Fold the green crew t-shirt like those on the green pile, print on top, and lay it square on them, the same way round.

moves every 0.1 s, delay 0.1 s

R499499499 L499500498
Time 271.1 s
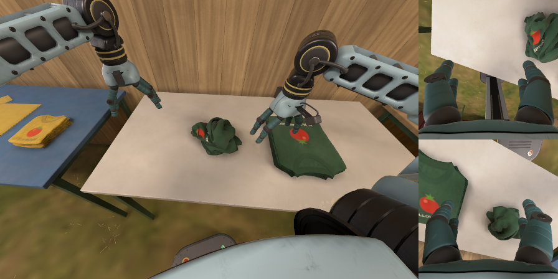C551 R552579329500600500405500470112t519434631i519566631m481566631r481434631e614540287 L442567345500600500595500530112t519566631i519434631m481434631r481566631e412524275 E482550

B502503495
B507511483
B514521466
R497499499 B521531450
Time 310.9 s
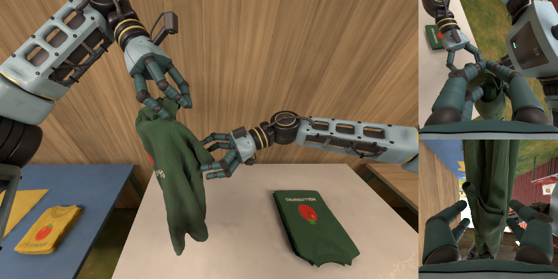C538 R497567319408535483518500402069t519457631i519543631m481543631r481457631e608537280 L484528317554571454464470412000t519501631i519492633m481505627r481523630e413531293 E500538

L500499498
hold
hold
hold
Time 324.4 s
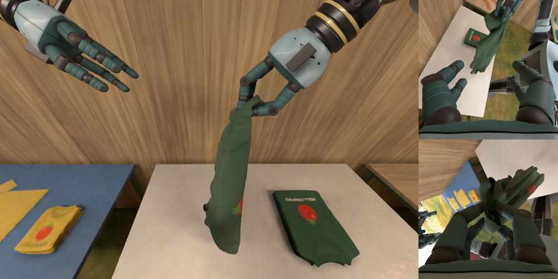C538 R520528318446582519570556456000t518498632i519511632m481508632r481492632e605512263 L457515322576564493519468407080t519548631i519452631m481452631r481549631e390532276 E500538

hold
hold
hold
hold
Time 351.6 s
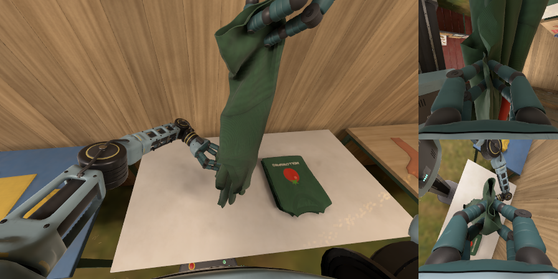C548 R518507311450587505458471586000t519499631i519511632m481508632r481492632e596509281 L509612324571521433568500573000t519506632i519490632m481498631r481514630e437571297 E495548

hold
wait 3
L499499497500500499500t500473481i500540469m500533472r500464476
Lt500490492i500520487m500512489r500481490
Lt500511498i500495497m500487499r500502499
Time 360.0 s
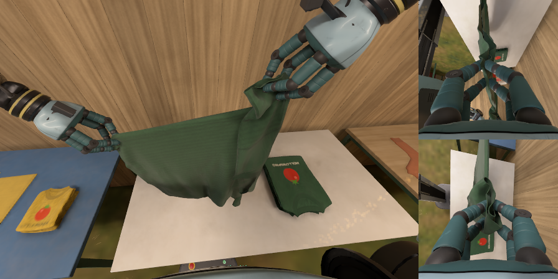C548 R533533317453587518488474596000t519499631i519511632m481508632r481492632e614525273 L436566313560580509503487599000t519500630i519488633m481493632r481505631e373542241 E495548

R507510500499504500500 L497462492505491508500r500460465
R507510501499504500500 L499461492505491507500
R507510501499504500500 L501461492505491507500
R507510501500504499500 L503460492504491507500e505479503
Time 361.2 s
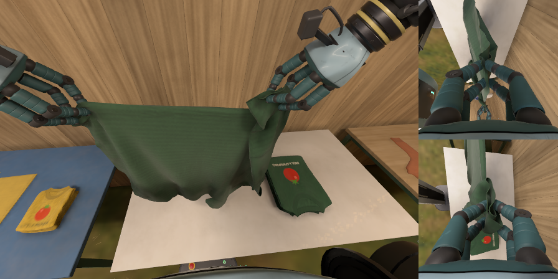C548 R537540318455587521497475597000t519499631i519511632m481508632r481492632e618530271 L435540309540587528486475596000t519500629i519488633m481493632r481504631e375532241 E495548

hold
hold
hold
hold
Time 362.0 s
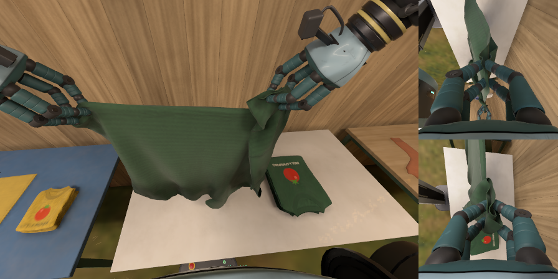C548 R537540318455587521497475597000t519499631i519511632m481508632r481492632e618530270 L435540309540587528486475596000t519500629i519488633m481493632r481504631e375532241 E495548

hold
hold
hold
hold
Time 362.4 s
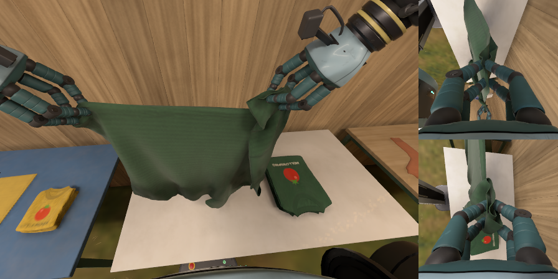C548 R537540318455587521497475597000t519499631i519511632m481508632r481492632e617530271 L435540309540587528486475596000t519500629i519488633m481493632r481504631e375532241 E495548

hold
hold
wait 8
B497501500
B489503500
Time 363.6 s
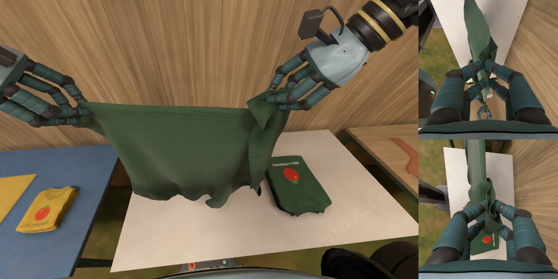C548 R537540318455587521497475597000t519499631i519511632m481508632r481492632e618530270 L435540309540587528486475596000t519500629i519488633m481493632r481504631e375532241 E495548

B478507500
B466511500
B455515500
B446518500
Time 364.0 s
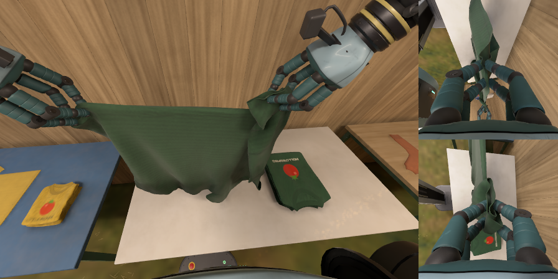C549 R537540317455587521497475597000t519499631i519511632m481508632r481492632e618530270 L435540308540587528486476596000t519500629i519488633m481493632r481504631e375532240 E495548

B440520499
B436521499
B435521499
B436521500
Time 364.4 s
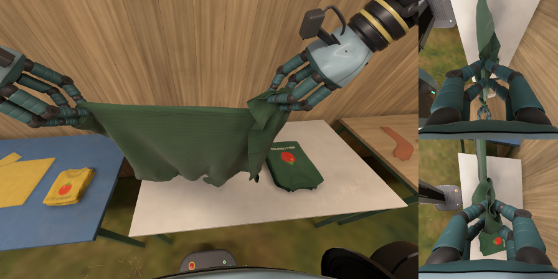C548 R537539318455587522497475597000t519499631i519511632m481508632r481492632e619530274 L435539309540587528486475596000t519500629i519488633m481493632r481504631e376532244 E495548

B439520500
B444519500
B452516500
R501500500 B462513500
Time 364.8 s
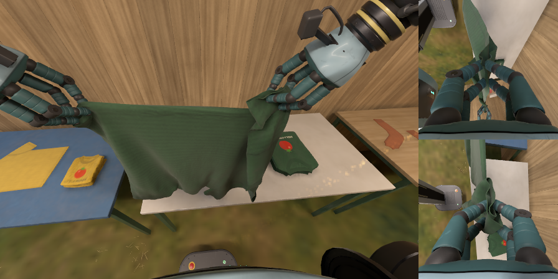C548 R537539319455587522497475597000t519499631i519511632m481508632r481492632e618530274 L435539310540587528486475596000t519500629i519488633m481493632r481504631e376532244 E495548

B473508500
B485505500
hold
hold
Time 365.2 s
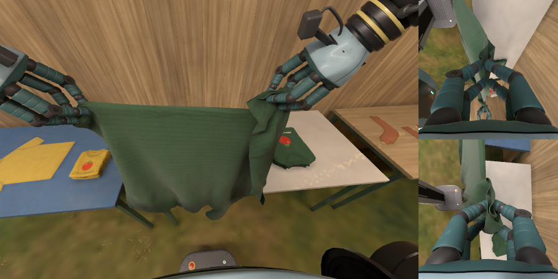C548 R537539319455587522497474597000t519499631i519511632m481508632r481492632e618530273 L435539310540587529486475596000t519500629i519488633m481493632r481504631e376532243 E495548

hold
hold
hold
hold
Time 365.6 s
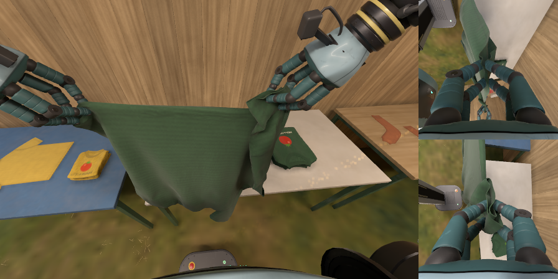C548 R537540318455587521497475597000t519499631i519511632m481508632r481492632e617530269 L435540309540587528486476596000t519500629i519488633m481493632r481504631e375532240 E495548

hold
hold
hold
hold
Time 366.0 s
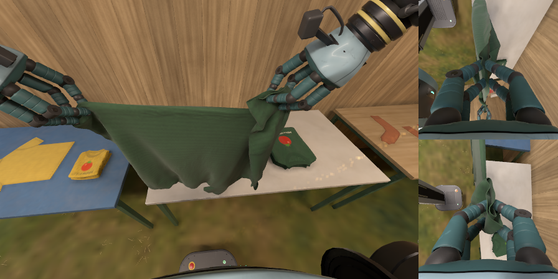C548 R537539318455587521497475597000t519499631i519511632m481508632r481492632e618530271 L435539309540587528486475596000t519500629i519488633m481493632r481504631e375532241 E495548

hold
hold
L500499496
R500502497e500503500 L500502497e500503500
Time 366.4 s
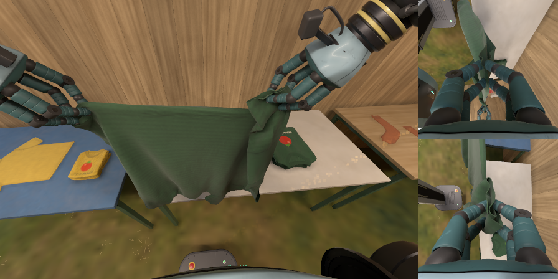C548 R537540318455587521497475597000t519499631i519511632m481508632r481492632e618530270 L435540309540587528486475596000t519500629i519488633m481493632r481504631e375532241 E495548

R500507498e500508501 L500507498e500507501
R501513499e500514501 L500513500e500514501
R501519500e500519500 L500519500e500519501
R501524499e500524499 L500525499e500524500
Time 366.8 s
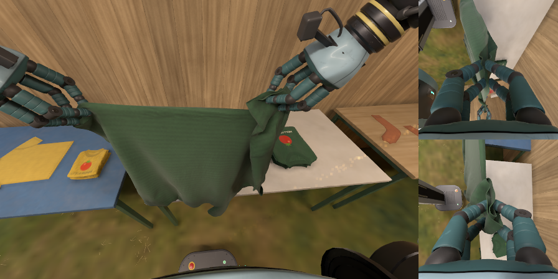C548 R537540318455587521497475597000t519499631i519511632m481508632r481492632e618529271 L435540309540587528486475596000t519500629i519488633m481493632r481504631e375532241 E495548

R501529498e501528499 L500529498e500528499
R500531498e501530500 L500531497e499530499
R500529498e500528500 L500529498e500528500
R500528499e500528500 L500528498e500528500
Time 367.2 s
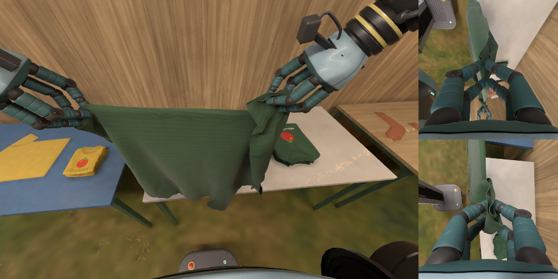C548 R537541318455587521498475597000t519499631i519511632m481508632r481492632e618529270 L435541309540587528486475596000t519500629i519488633m481493632r481504631e375532241 E495548

R501529499e500529500 L500529499e500529500
R501529499e500530500 L500529498e500529501
R501529498e500529500 L500528498e500529501
R501526498e500527501 L500526498e500527501
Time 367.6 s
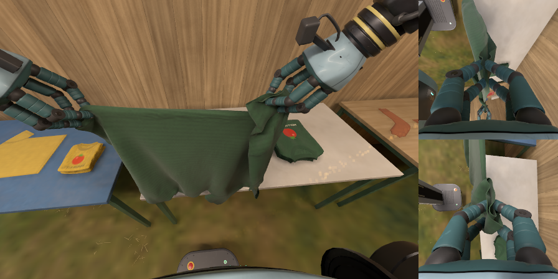C548 R537541318455587521497475597000t519499631i519511632m481508632r481492632e618529270 L435541309540587528486475596000t519500629i519488633m481493632r481504631e375532240 E495548

R501525498e500525500 L500524498e500525501
R501524498e500524501 L500524499e500524501
R500522499e499523500 L500522499e500522500
R500523499e499525501 L500524499e500524500
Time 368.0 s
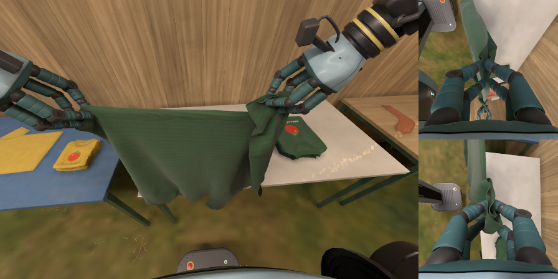C548 R537542318455587521497475597000t519499631i519511632m481508632r481492632e618530270 L435542309540587528486475596000t519500629i519488633m481493632r481504631e375533240 E495548

R500525499e499526500 L500525498e500526500
R501527498e500528500 L500527498e500528501
R501527498e500528500 L500527498e500528501
R501527498e500527500 L500526499e500527501
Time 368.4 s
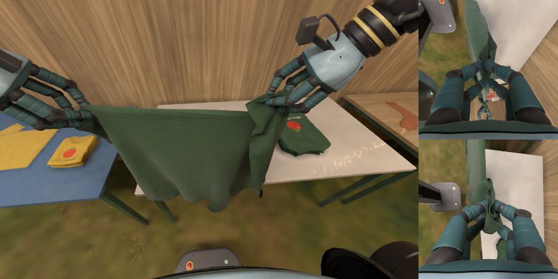C548 R537541318455587521497475597000t519499631i519511632m481508632r481492632e618529270 L435541309540587528486475596000t519500629i519488633m481493632r481504631e375532240 E495548

R501526499e500526500 L500525499e500526500
R500525499e499526501 L500524499e500525500
R500526499e500527501 L500526498e500526500
R500525499e500526501 L500526498e500526500
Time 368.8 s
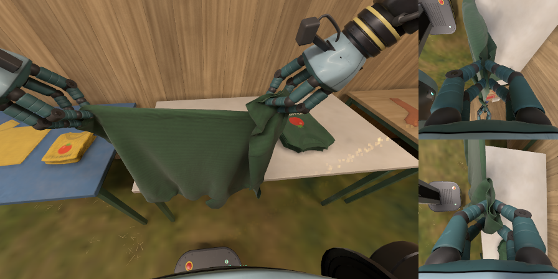C548 R537541318455587521497475597000t519499631i519511632m481508632r481492632e618530270 L435541309540587528486475596000t519500629i519488633m481493632r481504631e375532240 E495548

R501525499e500525500 L500525498e500526500
R501524499e500525500 L500524499e500525501
R501523498e499524500 L500522499e501524501
R501519498e498523501 L500519499e501523502
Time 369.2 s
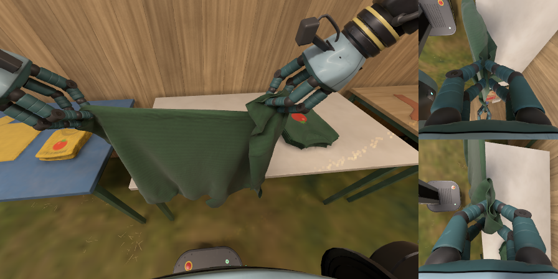C548 R537541318455587521497475597000t519499631i519511632m481508632r481492632e618530270 L435541309540587528486475596000t519500629i519488633m481493632r481504631e375532240 E495548

R501513498e498518501 L500514499e501517502
R500507499
hold
hold
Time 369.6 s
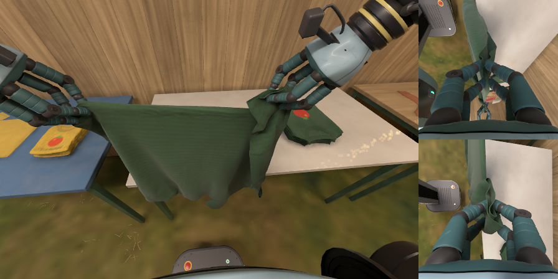C548 R537539318455587521497475597000t519499631i519511632m481508632r481492632e617530271 L435539309540587528486475596000t519500629i519488633m481493632r481504631e375532241 E495548

L500500498
hold
hold
hold
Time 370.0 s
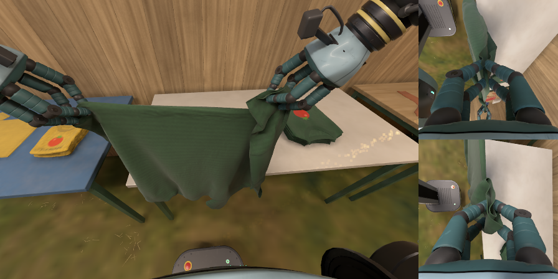C548 R537539318455587521497475597000t519499631i519511632m481508632r481492632e617530271 L435539309540587528486475596000t519500629i519488633m481493632r481504631e375532241 E495548

hold
hold
E501502
E508514
E516532
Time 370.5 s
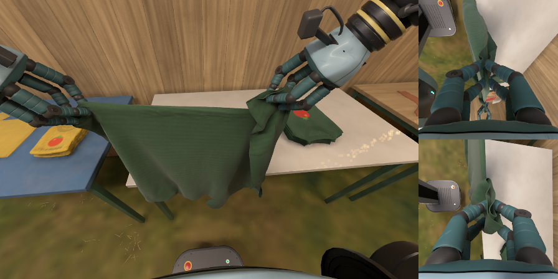C548 R537539318455587521497475597000t519499631i519511632m481508632r481492632e617530271 L435540309540587528486475596000t519500629i519488633m481493632r481504631e375532241 E495548

E522544
E519538
hold
hold
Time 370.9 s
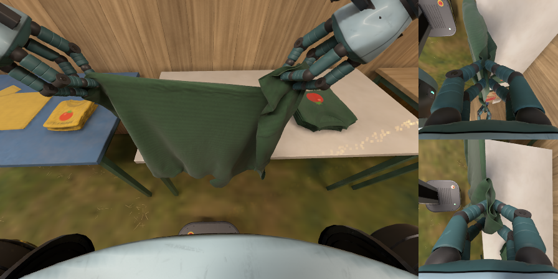C556 R543537318457587525504475597000t519499631i519511632m481508632r481492632e620528264 L441537316542587525493475597000t519500629i519488633m481493632r481504631e376530252 E499556

hold
hold
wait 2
R501513499499500498500 L500513499499500501500
R501527500497500497500 L500527500497500503500
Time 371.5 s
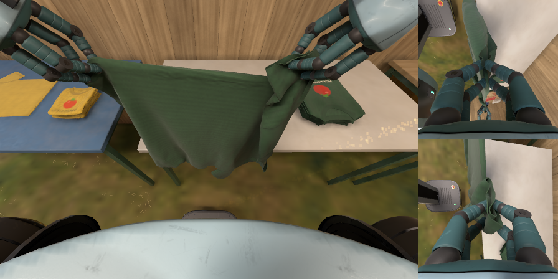C558 R544537317457587525506475597000t519499631i519511632m481508632r481492632e620527263 L442537318543587525495475597000t519500629i519488633m481493632r481504631e376529255 E500558

R501539501496499496500 L500539501496501504500
R500542501495499496500 L500541502495501504500
R500542501495499495500 L500542501495501504500
R500541501495500495500 L500542501495500504500
